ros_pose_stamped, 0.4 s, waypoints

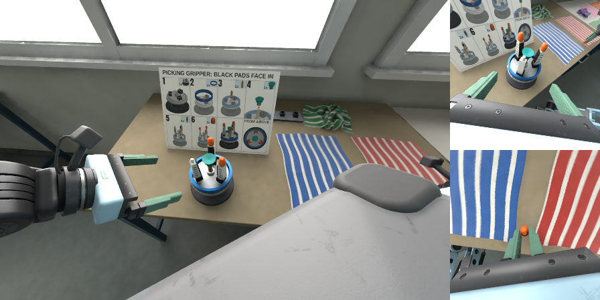R 122 -546 841, 18 -4 -98, -16 -99 1, 17. L 402 23 989, 20 -76 -62, -97 -25 -1, 108. Base. Head -25 50. Camera 193 -33 1282, 58 -27 -77, -42 -91 0
right_pose: {position: {x: 0.1217, y: -0.5459, z: 0.8413}, orientation: {x: 0.993, y: -0.081, z: 0.089, w: 0.014}}
right_gripper: {position: 0.0168}
left_pose: {position: {x: 0.4025, y: 0.0229, z: 0.9886}, orientation: {x: 0.709, y: -0.553, z: 0.347, w: 0.266}}
left_gripper: {position: 0.1085}
base: {forward: 0.0000, left: 0.0000, turn_left: 0.000}
head: {pan: -0.435, tilt: 0.874}

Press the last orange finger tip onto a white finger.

right_pose: {position: {x: 0.1556, y: -0.5433, z: 0.9126}, orientation: {x: 0.992, y: -0.084, z: 0.089, w: 0.014}}
right_gripper: {position: 0.0109}
left_pose: {position: {x: 0.4020, y: 0.0232, z: 0.9887}, orientation: {x: 0.709, y: -0.553, z: 0.347, w: 0.266}}
base: {forward: -0.0001, left: 0.0002, turn_left: 0.000}
head: {pan: -0.433, tilt: 0.875}
